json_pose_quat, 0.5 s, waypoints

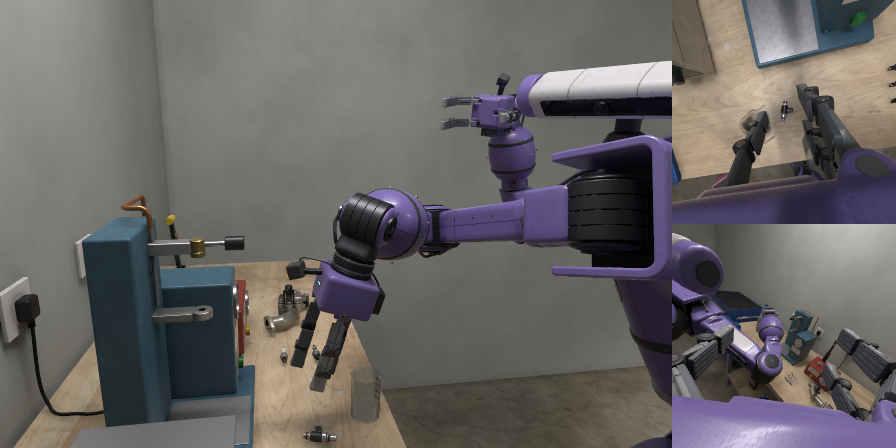R 407 -125 516, 4 99 -10, 100 -4 7, 128. L 425 432 128, 21 22 -95, 71 -71 0, 48. Camera 29 929 509, 57 -79 -23, -81 -59 0
{"right": {"position": [0.407, -0.125, 0.516], "rotation": [0.447, -0.517, -0.530, -0.502], "gripper": 0.128}, "left": {"position": [0.425, 0.432, 0.128], "rotation": [0.061, -0.913, -0.378, -0.143], "gripper": 0.048}}

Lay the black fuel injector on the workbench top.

{"done": true}
